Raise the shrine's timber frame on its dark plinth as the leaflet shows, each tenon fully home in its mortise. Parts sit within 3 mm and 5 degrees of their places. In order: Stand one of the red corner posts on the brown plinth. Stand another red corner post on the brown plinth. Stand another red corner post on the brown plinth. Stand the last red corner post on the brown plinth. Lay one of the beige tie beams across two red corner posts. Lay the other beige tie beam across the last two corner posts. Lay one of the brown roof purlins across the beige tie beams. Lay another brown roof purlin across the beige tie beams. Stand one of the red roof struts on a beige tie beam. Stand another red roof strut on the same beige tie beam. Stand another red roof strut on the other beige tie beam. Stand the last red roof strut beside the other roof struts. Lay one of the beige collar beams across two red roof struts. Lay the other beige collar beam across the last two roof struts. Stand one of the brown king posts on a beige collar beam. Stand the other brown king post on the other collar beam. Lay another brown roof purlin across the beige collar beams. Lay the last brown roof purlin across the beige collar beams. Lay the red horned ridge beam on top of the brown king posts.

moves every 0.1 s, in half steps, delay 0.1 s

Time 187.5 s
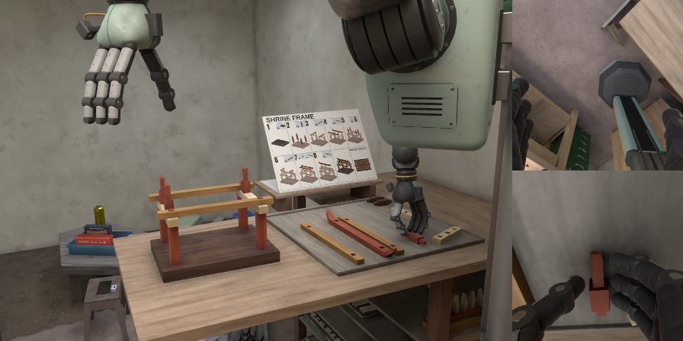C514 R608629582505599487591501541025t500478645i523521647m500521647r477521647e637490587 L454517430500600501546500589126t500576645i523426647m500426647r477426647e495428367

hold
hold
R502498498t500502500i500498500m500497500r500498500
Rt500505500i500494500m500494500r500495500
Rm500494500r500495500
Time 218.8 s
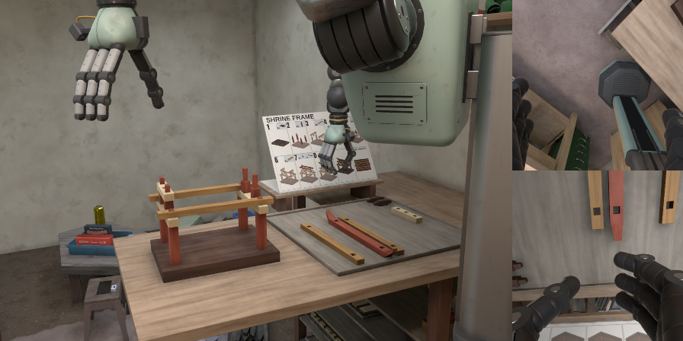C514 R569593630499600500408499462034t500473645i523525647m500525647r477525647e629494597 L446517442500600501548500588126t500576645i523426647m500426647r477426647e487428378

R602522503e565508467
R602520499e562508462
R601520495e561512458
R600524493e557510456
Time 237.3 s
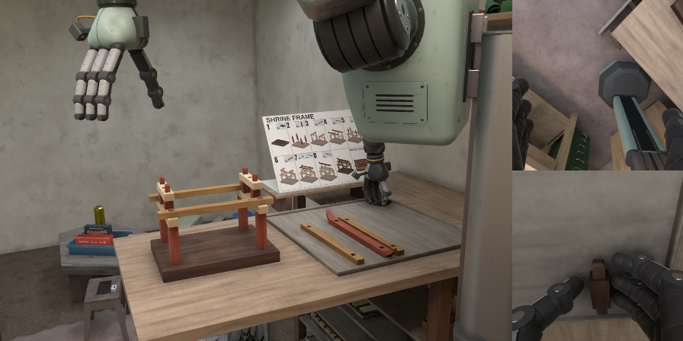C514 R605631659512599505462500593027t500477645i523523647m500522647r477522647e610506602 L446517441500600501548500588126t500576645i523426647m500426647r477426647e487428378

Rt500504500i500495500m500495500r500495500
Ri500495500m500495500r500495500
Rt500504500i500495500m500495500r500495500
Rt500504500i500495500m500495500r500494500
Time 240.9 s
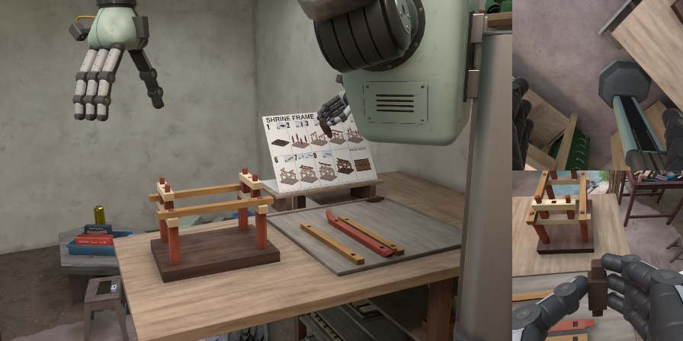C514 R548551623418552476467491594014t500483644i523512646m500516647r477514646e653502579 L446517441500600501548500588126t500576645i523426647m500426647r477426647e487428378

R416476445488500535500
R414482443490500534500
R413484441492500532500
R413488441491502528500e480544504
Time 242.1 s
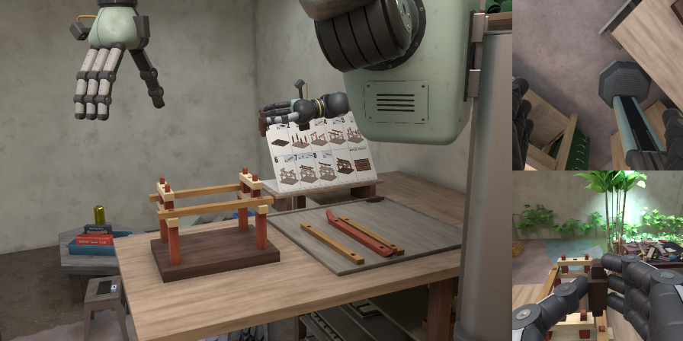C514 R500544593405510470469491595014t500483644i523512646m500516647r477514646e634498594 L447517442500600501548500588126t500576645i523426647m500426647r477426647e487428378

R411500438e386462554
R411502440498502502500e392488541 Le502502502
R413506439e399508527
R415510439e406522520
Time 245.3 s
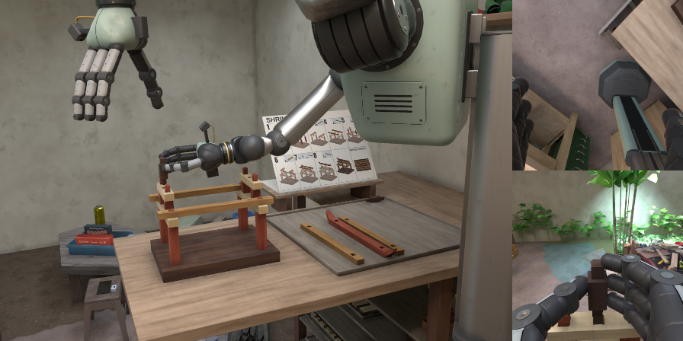C514 R438567555405510471470491595014t500483644i523512646m500515646r477514646e564516597 L446517441500600501548499588126t500576645i523426647m500426647r477426647e487428377

R502506502
R502506502
R502506500
R502508500
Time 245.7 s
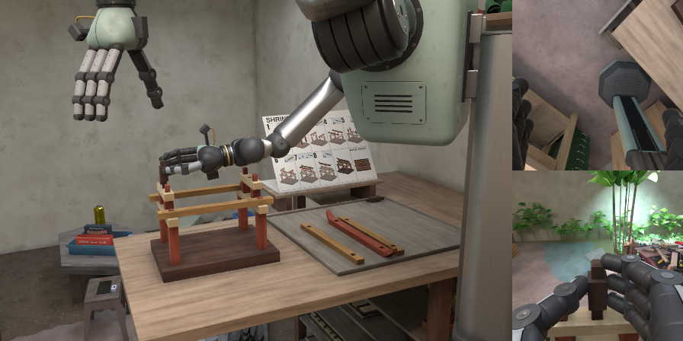C514 R438569555405510471470491595014t500483644i523512646m500515646r477514646e564517597 L446517441500600501548499588126t500576645i523426647m500426647r477426647e487428377

R502510500
R504508499
R504508499
R502508500
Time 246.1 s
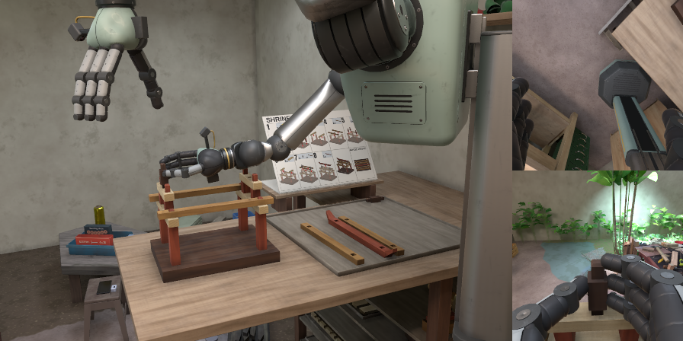C514 R438571555405510471470491595014t500483644i523512646m500515646r477514646e564519596 L446517441500600501548499588126t500576645i523426647m500426647r477426647e487428377

R502508498
R502508498
R502508500
hold
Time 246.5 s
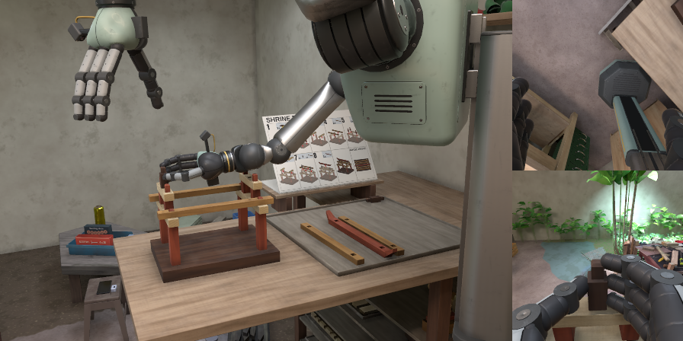C514 R438573555405510471470491595014t500483644i523512646m500515646r477514646e563520595 L446517441500600501548499588126t500576645i523426647m500426647r477426647e487428377

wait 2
Rt500509497i500496499m500492497r500496499
Rt500502500i500499500m500499500r500499500
Rt500499500i500501500m500501500r500501500
hold
Rt500499500i500501500m500501500r500501500
Ri500501500r500501500
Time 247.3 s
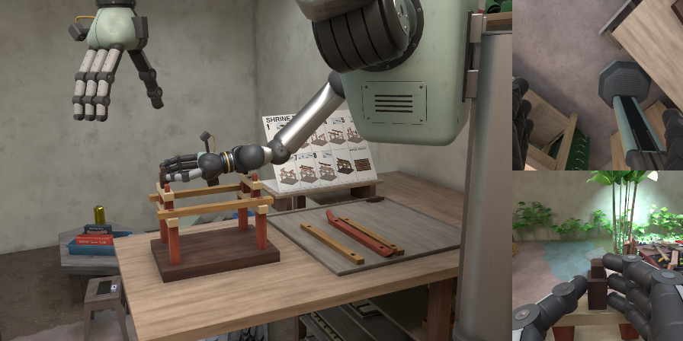C514 R438574555405510471470491595018t500481645i523514646m500517647r477515646e563521595 L446517441500600501548499588126t500576645i523426647m500426647r477426647e487428377

Rt500498500i500502500m500502500r500502500
Rt500498499i500502499
hold
Rt500499500i500504500m500502500r500503500
R506494501t500498501i500505501m500503500r500504500
R517488505t500497501i500506501m500504500r500505500
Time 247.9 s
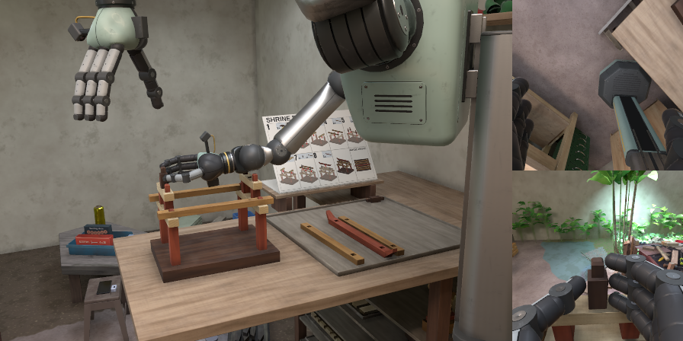C514 R438574555405510471470491595023t500479644i523518646m500520647r477519646e563520596 L446517441500600501548499588126t500576645i523426647m500426647r477426647e487428377

R529480511
R541472521502500498500t500498500
R552466527503500493500
R562460537502500491500
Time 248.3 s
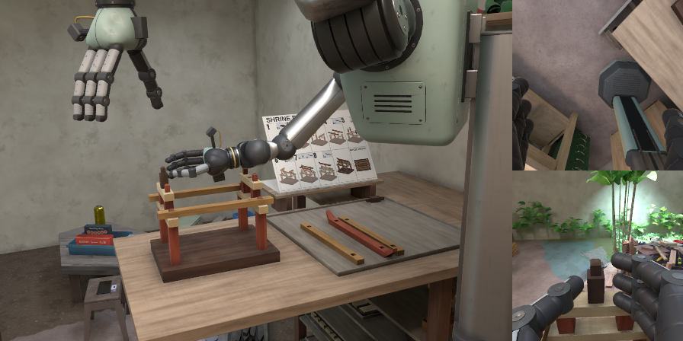C514 R445569558405512471470491595029t500476645i523522646m500523647r477523647e572515600 L446517441500600501548499588126t500576645i523426647m500426647r477426647e487428377

R571458543504500489500i500499500m500499500r500499500
R579458550506500487500e586438522
R584462555505498485500
R587466559504498481500
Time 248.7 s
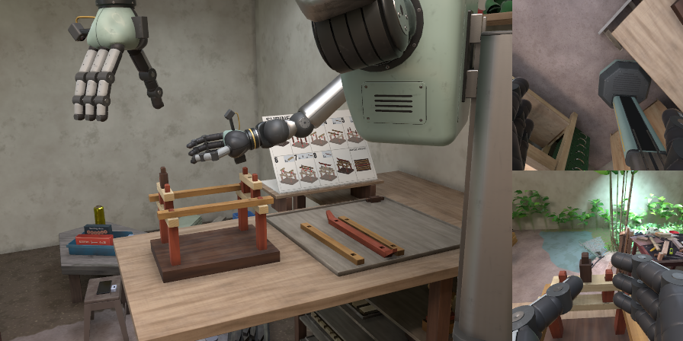C514 R461561568406521473470490595029t500476645i523522646m500522647r477522647e592502605 L446517441500600501548499588126t500576645i523426647m500426647r477426647e487428377

R589472558504500481500
R587474561506500480500
R587478561508498478500
R589480560508498476500
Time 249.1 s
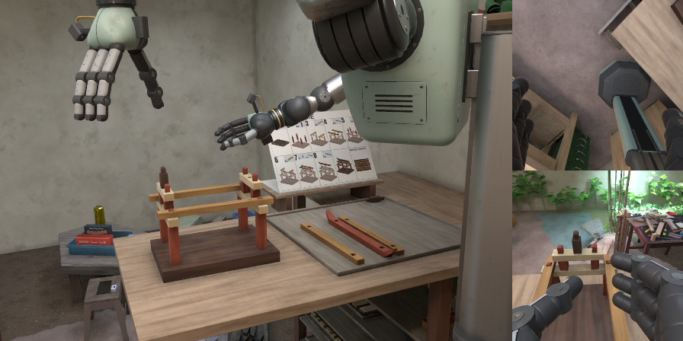C514 R477556580410534474469491595028t500476645i523522646m500522647r477522646e610496604 L446517441500600501548499588126t500576645i523426647m500426647r477426647e487428377

R589484558508500476500
R587486561508500476500
R587490561507500474500
R587492563507500472500
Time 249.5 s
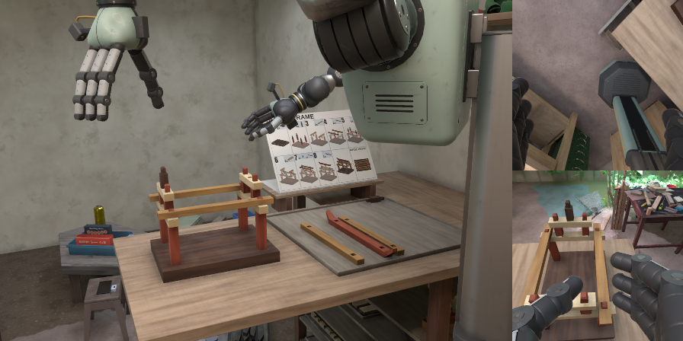C514 R499553595418552477467491594028t500476645i523522646m500522647r477522646e632493596 L446517441500600501548499588126t500576645i523426647m500426647r477426647e487428378

R589492560507498472500
R587494561509498472500
R587498559509500472500e513504491
R587502561509500472500
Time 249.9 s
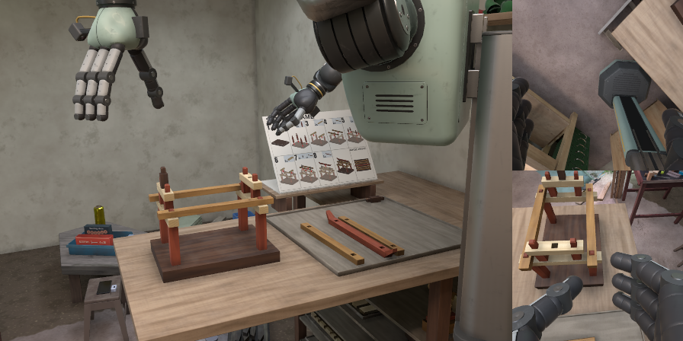C514 R519553608430569480466492594028t500476645i523522646m500522647r477522646e638493592 L446517441500600501548499588126t500576645i523426647m500426647r477426647e487428378

R585504559509500472500
R587508559509500472500
R585510561509498472500
R585514561509498472500
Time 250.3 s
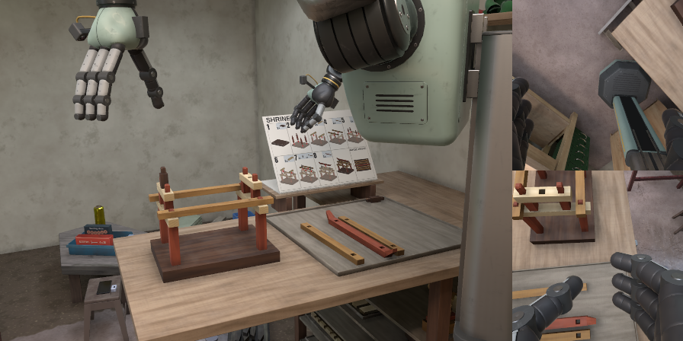C514 R538555622445582485464493593028t500476645i523522646m500522647r477522646e639492591 L446517441500600501548500588126t500576645i523426647m500426647r477426647e487428378

R584518557509500472500
R584522557509500472500
R582526558509500472500
R580532558509500474500
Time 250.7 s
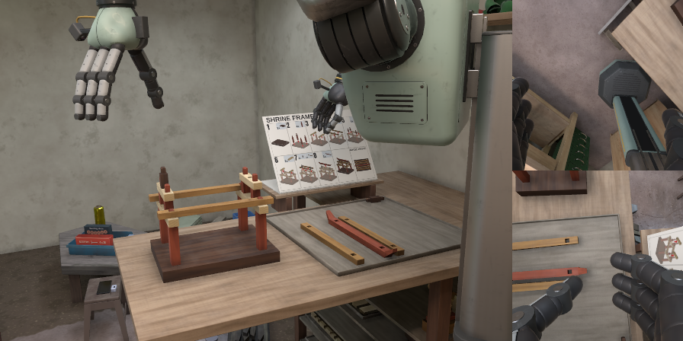C514 R557560635463592490463495593028t500476645i523522646m500522647r477522646e637491593 L446517441500600501548500588126t500576645i523426647m500426647r477426647e487428378

R580538554509500474500
R577546552509500474500
R573552551510500476500
R570560548510498476500
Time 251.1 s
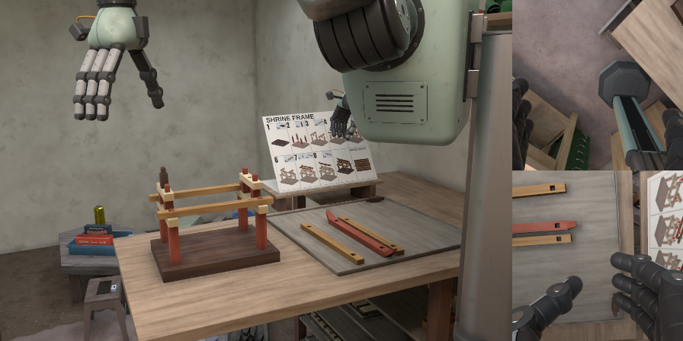C514 R574569648481598496462496592028t500476645i523522646m500522647r477522646e633490595 L446517441500600501548500588126t500576645i523426647m500426647r477426647e487428378

R566566544508498478500
R561572541508500478500
R556576538508500480500
R552582535507500482500
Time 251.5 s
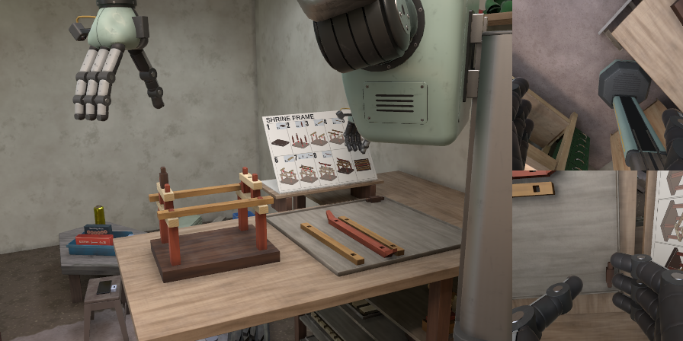C514 R589585658497600501461498592028t500476645i523522646m500522647r477522646e626492598 L446517441500600501548500588126t500576645i523426647m500426647r477426647e487428378

R547584532507500484500
R540582527508500486500e453522519
R532576520506500489500
R521564516505500493500
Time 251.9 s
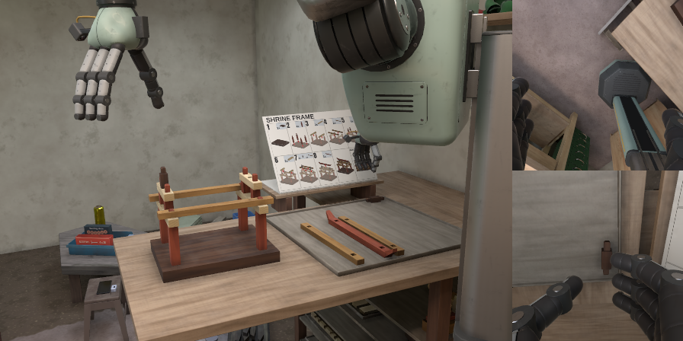C514 R599604665508600504461499592028t500476645i523522646m500522647r477522646e616498602 L446517442500600501548500588126t500576645i523426647m500426647r477426647e487428378

R520558508503500493500
R513542504
R506530501
hold
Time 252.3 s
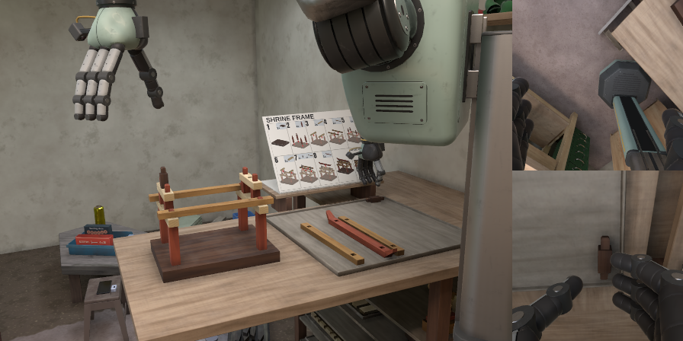C514 R602615668512599505461500592028t500476645i523522646m500522647r477522646e610503603 L446517442500600501548500588126t500576645i523426647m500426647r477426647e487428378

R502500498
hold
hold
hold
hold
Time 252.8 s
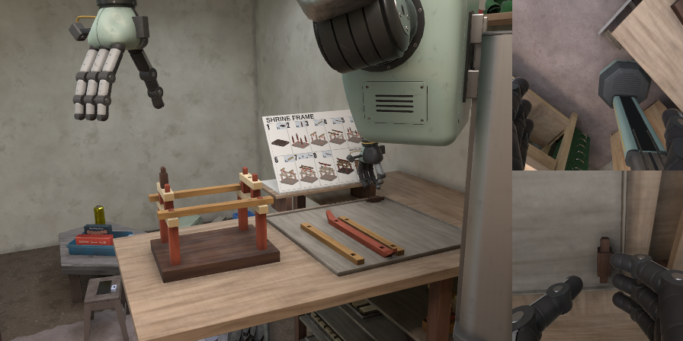C514 R602617668512599506461499592028t500476645i523522646m500522647r477522646e609504603 L446517441500600501548500588126t500576645i523426647m500426647r477426647e487428378

R499496496
R499496494
hold
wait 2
R499510504500506500500
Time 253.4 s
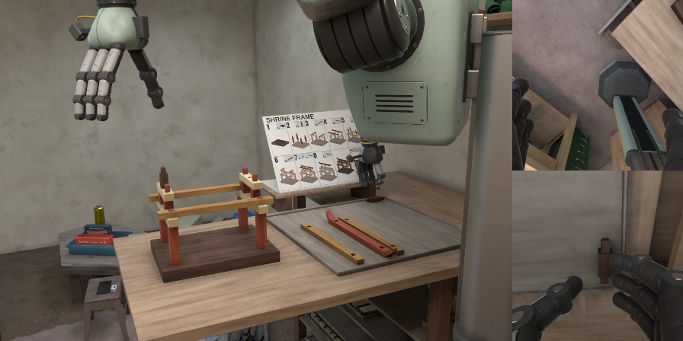C514 R602617668512599506461499592028t500476645i523522646m500522647r477522646e609503603 L446517441500600501548500588126t500576645i523426647m500426647r477426647e487428378

R498524509500510500500
R497532505502510500500
R500534502502508500500
R502530500
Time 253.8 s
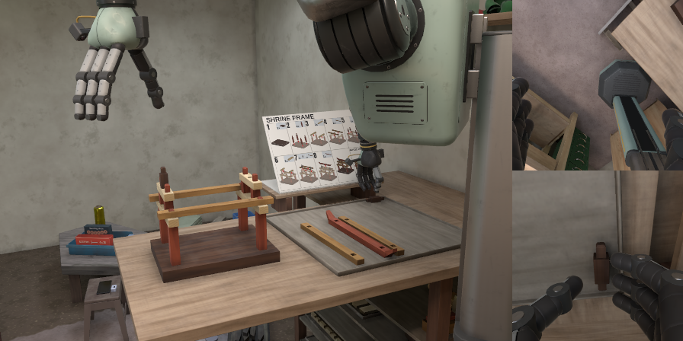C514 R601623669513599505467499594028t500476645i523522646m500522647r477522646e602510603 L446517442500600501548500588126t500576645i523426647m500426647r477426647e487428378

R502522498
R501516496
R501510496
R502504491
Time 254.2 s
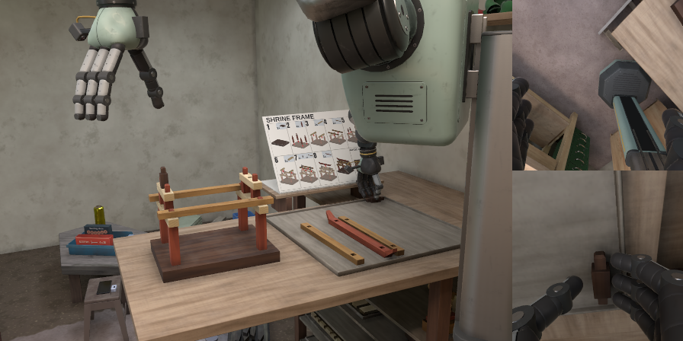C514 R601628669513599505468499595028t500476645i523522646m500522647r477522646e599515602 L447517441500600501548500588126t500576645i523426647m500426647r477426647e487428377

R505500485
R507498482
R505496483
R502494489
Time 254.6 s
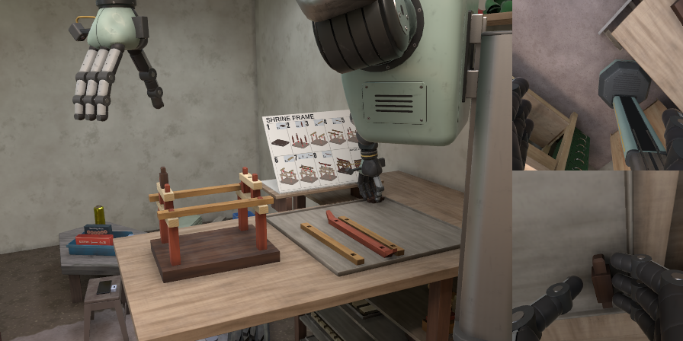C514 R602629667513599505468499595028t500476645i523522646m500522647r477522646e603512602 L446517442500600501548500588126t500576645i523426647m500426647r477426647e487428378

R500494498
R498496502
R498500502
R500504500
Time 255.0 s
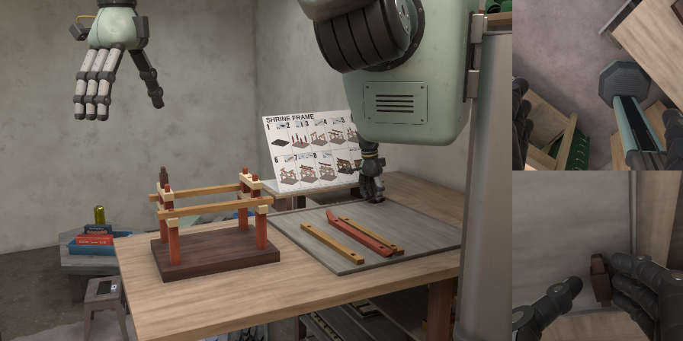C514 R602628667513599505468499595028t500476645i523522646m500522647r477522646e602513602 L446517441500600501548500588126t500576645i523426647m500426647r477426647e487428378

R502506498
R501506496
R502506498
R500504498
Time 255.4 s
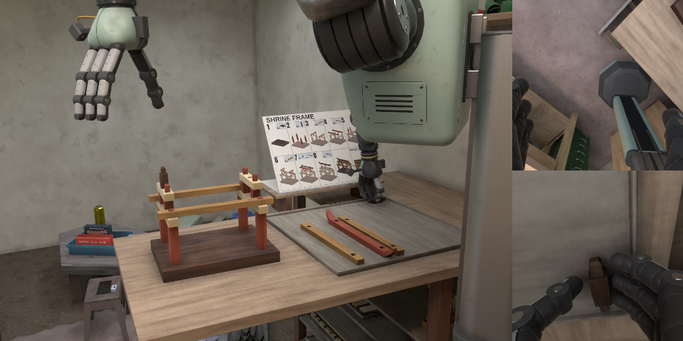C514 R602630667513599505468499595028t500476645i523522646m500522647r477522646e601515602 L446517441500600501548500588126t500576645i523426647m500426647r477426647e487428378

R499500496
hold
Rt500501500i500499500m500498500r500499500
Rt500505500i500496500m500495500r500495500
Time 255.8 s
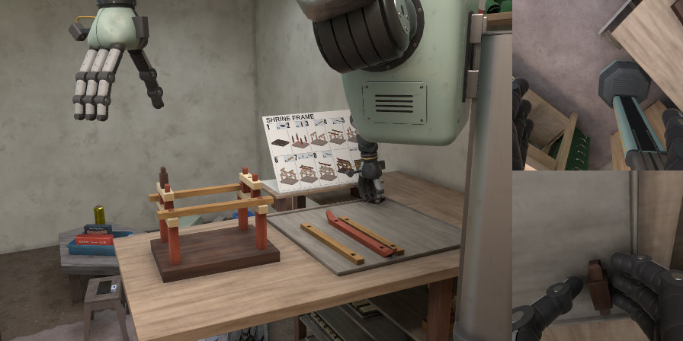C514 R602631667513599505468499595028t500476645i523521646m500522647r477522646e601515602 L446517442500600501548500588126t500576645i523426647m500426647r477426647e487428378

Rt500508500m500495500
Rt500504500i500496500m500495500r500495500
Rt500504500i500496500m500495500r500495500
Rt500499500i500496500m500495500r500495500
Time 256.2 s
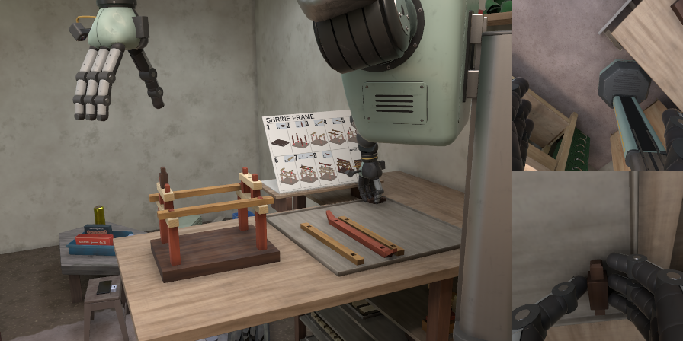C514 R602631667513599505468499595018t500481645i523517646m500517647r477516647e601515602 L446517441500600501548500588126t500576645i523426647m500426647r477426647e487428378

Ri500496500m500500499r500499500
Rt500508497i500498499m500496498r500497498
Rt500517493i500495498m500492497r500494497
Rt500521491i500493497m500489496r500491496
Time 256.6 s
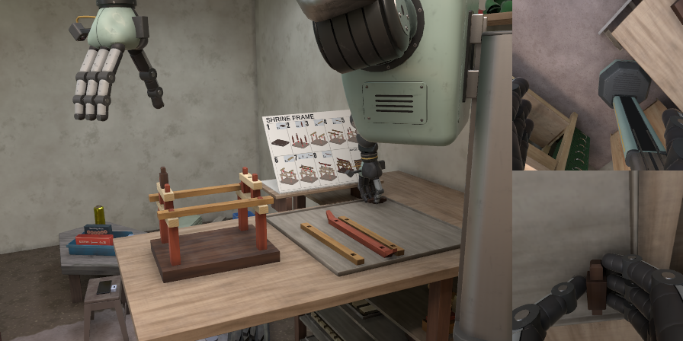C514 R602631667513599505468499595016t500482644i523513646m500516646r477514646e601515602 L446517441500600501548500588126t500576645i523426647m500426647r477426647e487428378

Rr500491497
Rt500517493i500492497m500488496
hold
Ri500493497
Rt500516493
R502494498
R499482496
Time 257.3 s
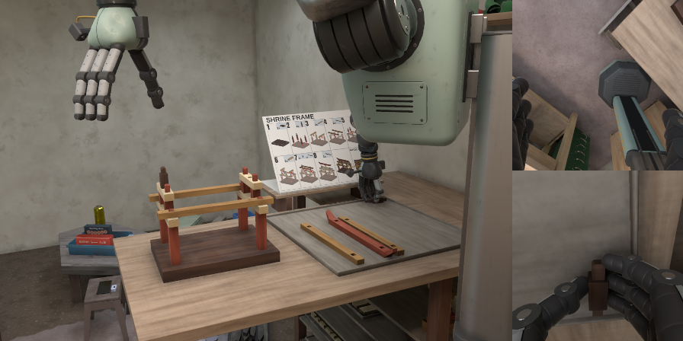C514 R602631667513599505468499595014t500484644i523513646m500516647r477515646e601515602 L446517441500600501548500588126t500576645i523426647m500426647r477426647e487428378

R497466494
R494452491498500502500
R489442484497500507500
R479432477496500511500
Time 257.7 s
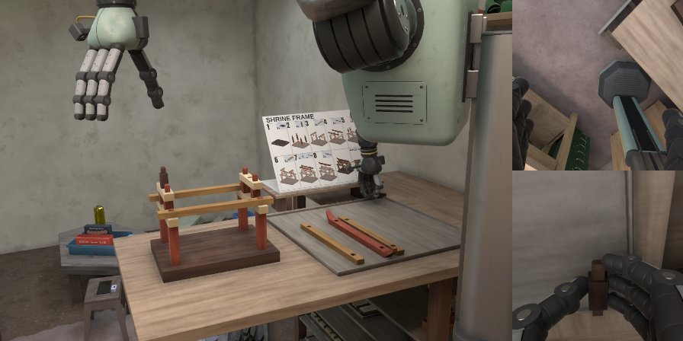C514 R601623666511599505468499595014t500484644i523513645m500516647r477515646e608506603 L446517442500600501548500588126t500576645i523426647m500426647r477426647e487428378

R472424471497500515500
R462420462496500519500
R457420457492500522500
R450424453490500524500
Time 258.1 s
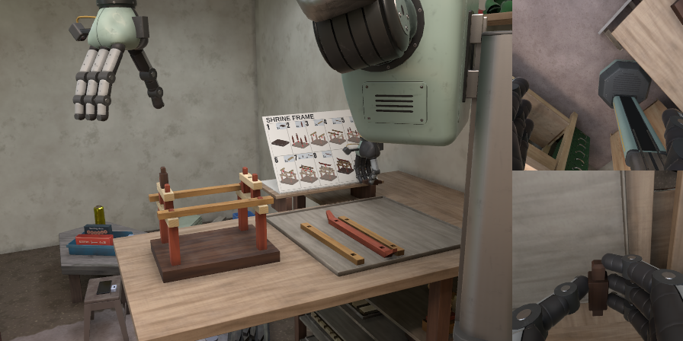C514 R593607660499600502468498595014t500484644i523513645m500516647r477515646e623496599 L447517441500600501548500588126t500576645i523426647m500426647r477426647e487428378

R445430449491500526500
R441436446492500530500
R438442443490500532500
R438448441488498533500e539496478
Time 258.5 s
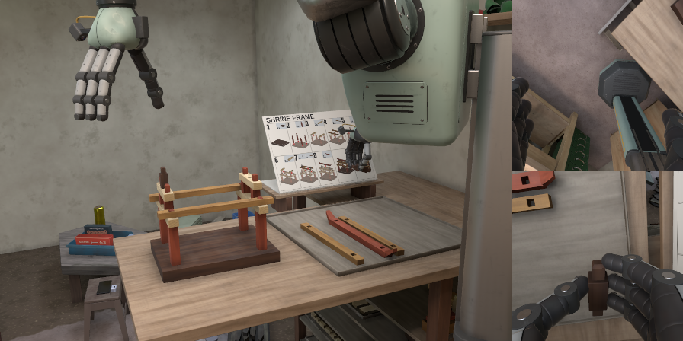C514 R581592648478598496468497595014t500484644i523513645m500516647r477515646e635491594 L446517442500600501548500588126t500576645i523426647m500426647r477426647e487428378

R435452439488498533500e535500479
R431454438490500534500t500515494e538502476
R431458438491500536500
R433464438489498537500
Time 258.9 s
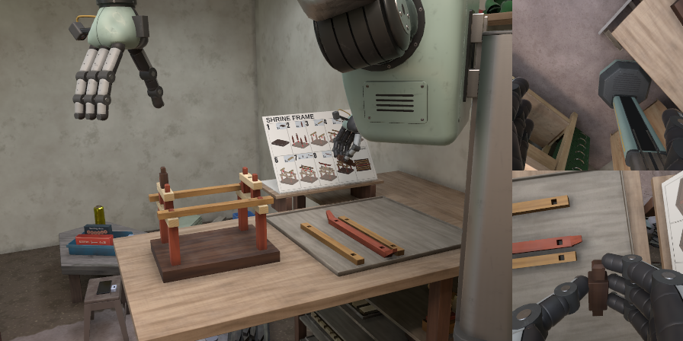C514 R566582635455589489468495595014t500484644i523513645m500516647r477514646e644491588 L446517442500600501548500588126t500576645i523426647m500426647r477426647e487428378

R431466438488498535500
R431470438490500534500
R431470438491500536500
R431472436491500536500
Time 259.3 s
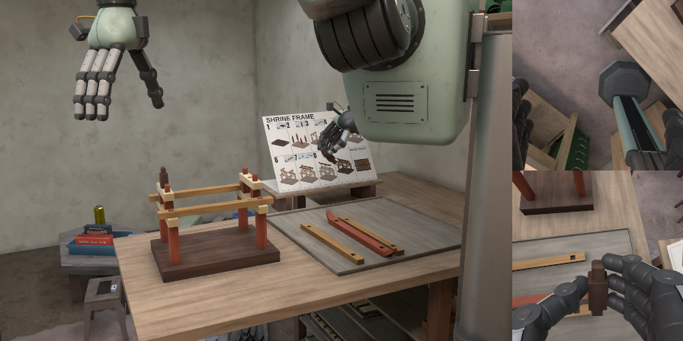C514 R550574622434573482468494595014t500484644i523513645m500516647r477514646e649492584 L446517441500600501548500588126t500576645i523426647m500426647r477426647e487428378

R429474436491500536500e509518492
R426476435492498534500e502526498
R424476433492498534500e494522503
R426480435492500532500
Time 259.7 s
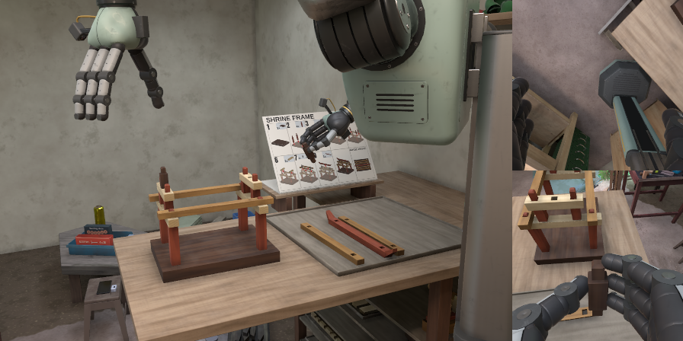C514 R533568608418553477469492595014t500484644i523513645m500516647r477514646e650496583 L447517441500600501548500588126t500576645i523426647m500426647r477426647e487428378

R426482435492500532500
R424484433493500530500e460498534
R424486433493500528500e440488548
R426490433494500523500e422486558
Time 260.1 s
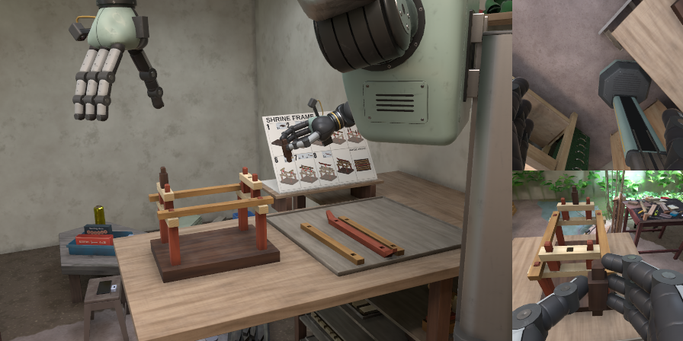C514 R516563594409532474470491595014t500484644i523513645m500516647r477514646e641496590 L446517441500600501548500588126t500576645i523426647m500426647r477426647e487427378

R426492433494500522500
R433500438496500519500
R441504446497502517500e423520533
R457512457498502511500e437528522
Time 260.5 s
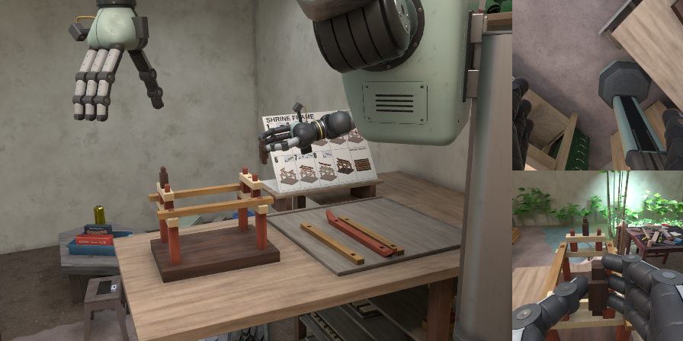C514 R501562581405517473471490595014t500484644i523513645m500516647r477514646e623498599 L446517441500600501548500588126t500576645i523426647m500426647r477426647e487428378

R469520467e450528514
R482520481500500502500
R494520489
R499512496
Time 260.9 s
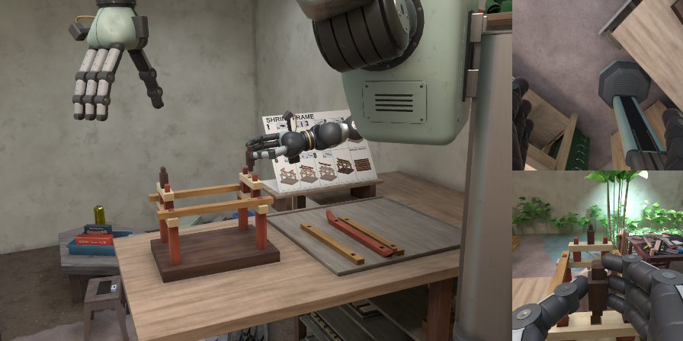C514 R495566575405513473472490596014t500484644i523513645m500516647r477514646e616502601 L446517441500600501548500588126t500576645i523426647m500426647r477426647e487427378

hold
hold
hold
R502500498
R500502498500498500500
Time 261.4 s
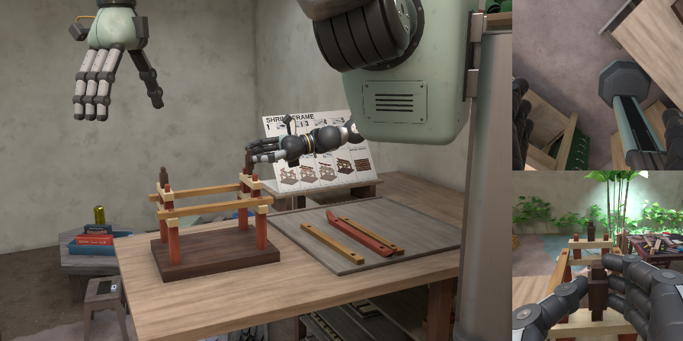C514 R494568575404513473472490596014t500484644i523513645m500516647r477514646e615503602 L446517441500600501548499588126t500576645i523426647m500426647r477426647e487428378

R500506498
R502508498
R502508500
R502508500
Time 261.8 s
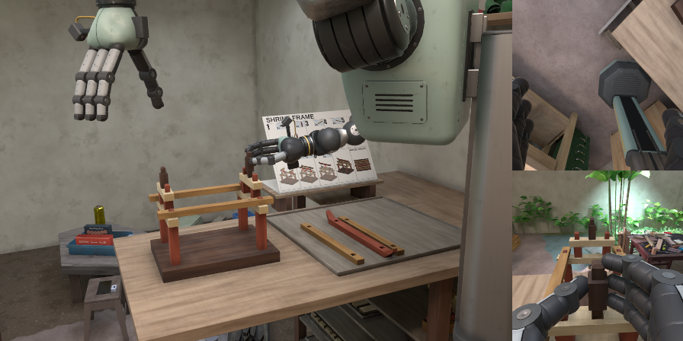C514 R494570575405513473471490595014t500484644i523513645m500516647r477514646e613504602 L446517441500600501548499588126t500576645i523426647m500426647r477426647e487428378

R502508498
R502508498
R502508498
R502508498
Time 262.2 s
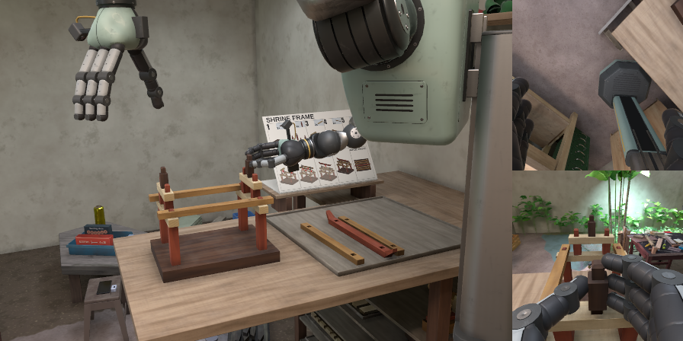C514 R494572575405513473471490595014t500484644i523513645m500516647r477514646e612505602 L446517441500600501548500588126t500576645i523426647m500426647r477426647e487428378

R502508498
R502508498
R502506498
R502502498
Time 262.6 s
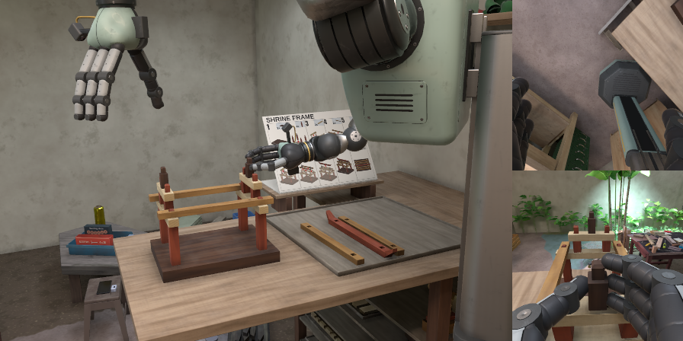C514 R494573575405513473471490595014t500484644i523513645m500516647r477514646e611506602 L446517441500600501548499588126t500576645i523426647m500426647r477426647e487428378

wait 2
Rt500507498i500497499m500494498r500496499
Rt500499500i500499500m500499500r500499500
Ri500501500m500501500r500501500
hold
Rt500500499i500501500m500501500r500501500
Rt500499500i500501500m500501500r500501500
